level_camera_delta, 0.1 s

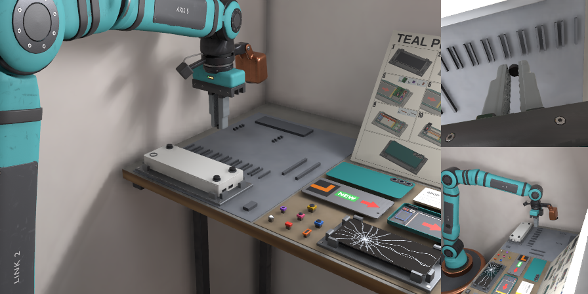R -11 445 1108, 0 100 0, -75 0 66, 11. Camera 1337, -1 41 91, 100 2 0

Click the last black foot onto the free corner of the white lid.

R439500479500500501489
